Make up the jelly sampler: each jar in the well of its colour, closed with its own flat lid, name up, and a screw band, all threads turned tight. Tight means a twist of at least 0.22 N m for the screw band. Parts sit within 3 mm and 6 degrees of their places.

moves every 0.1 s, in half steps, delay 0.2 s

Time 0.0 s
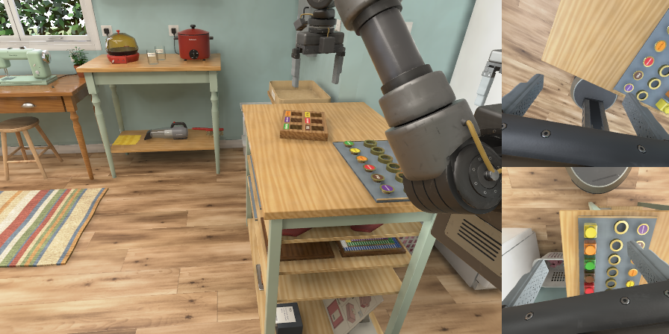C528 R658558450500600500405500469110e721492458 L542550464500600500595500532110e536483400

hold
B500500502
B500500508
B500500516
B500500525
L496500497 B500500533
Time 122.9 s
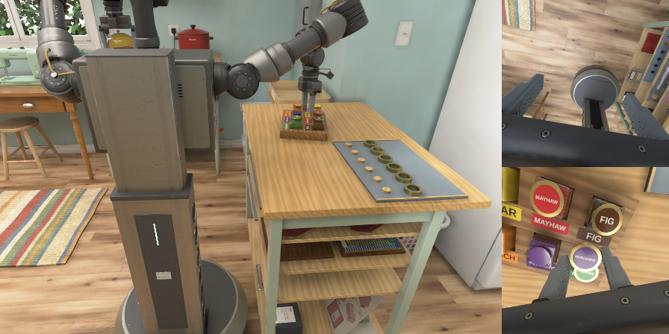C528 R558605574501600499538499408042e572512517 L361550602500600500600500505110e338483542

R477522561502502499500
R489516532
hold
hold
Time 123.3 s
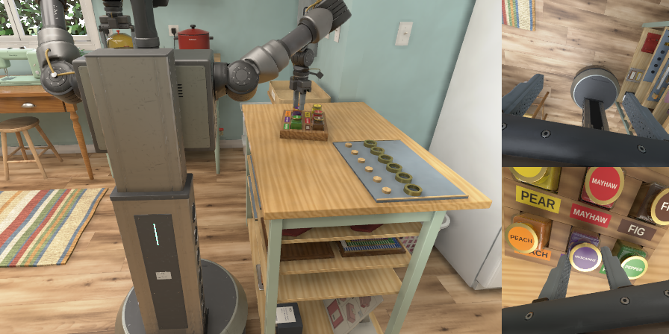C528 R552609589500600499536499407042e564511534 L361551602500600500600500505110e338483542

hold
hold
hold
R499506498
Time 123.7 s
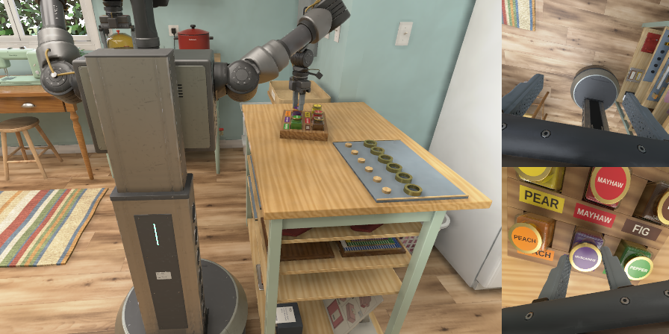C528 R551610590500600500536500407042e563511536 L361550602500600500600500505110e338483542

R498510496
R498512496
R499510498
hold
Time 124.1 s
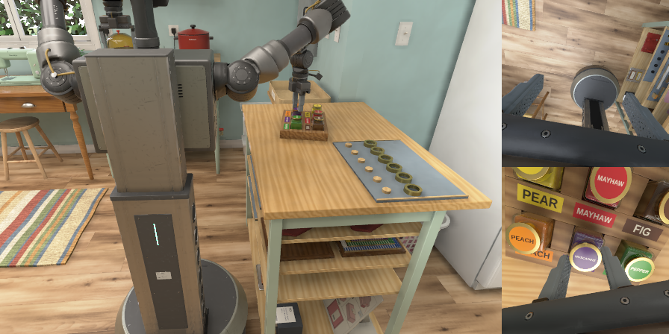C528 R551611590500600500536500407042e563511536 L361550602500600500600500505110e338483542

R500502500
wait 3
R500500500500500500514
hold
hold
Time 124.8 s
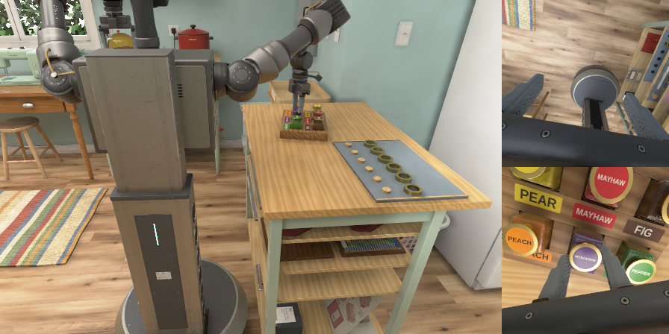C528 R551612590500600500536500407042e563512536 L361550602500600500600500505110e338483542

hold
hold
hold
R500494500500500500507
R508474494
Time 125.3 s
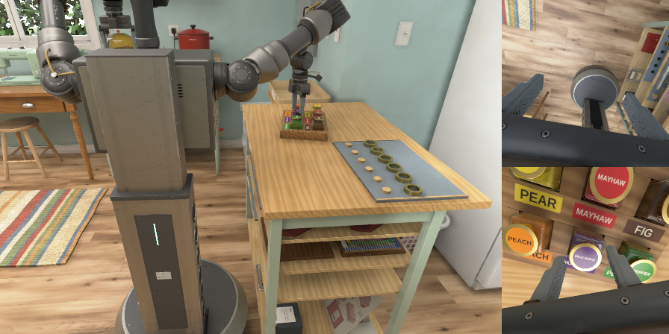C528 R551612590500600500536500407056e563512536 L361550602500600500600500505110e338483542

R522454482500498500500
R550458462500486500500
R576476442500474500500
R593494431500466500500
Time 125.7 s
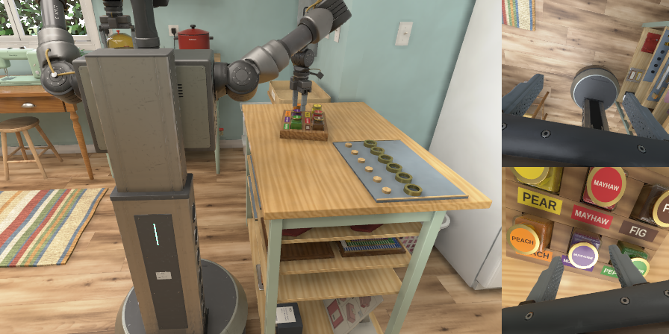C528 R553608589500600500536500407063e564510533 L361551602500600500600500505110e338483542

R597500430500464500500
R596504428498462501500
R592504430499464498500
R594506429499464498500
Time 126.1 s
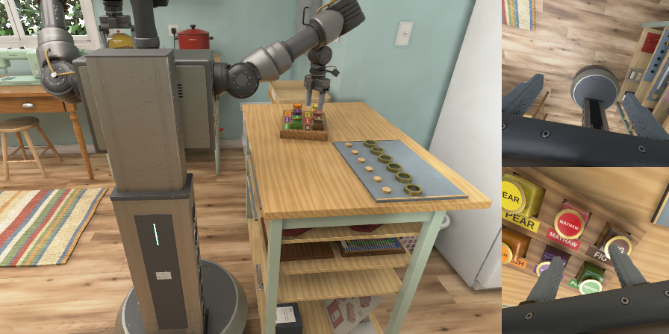C528 R570605576500600501554500416063e571512518 L361550602500600500600500505110e338483542

R594510429499464498500
R597514430499462498500
R595518431499464498500
R593522431500464500500
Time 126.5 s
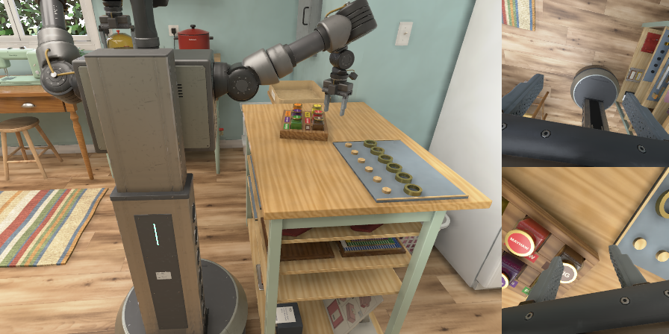C528 R588606562500600500573500432063e576514505 L361550602500600500600500506110e338483542

R593526431500464500500
R590536433499464498500
R582546439499464498500
R558554455499468498500
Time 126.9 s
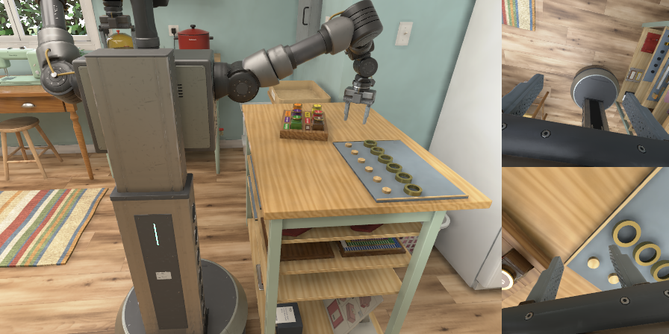C528 R606611549499600500588501452063e577516498 L361550602500600500600500506110e338483542

R536552473499476498500
R514532488499486498500
R504512496
hold
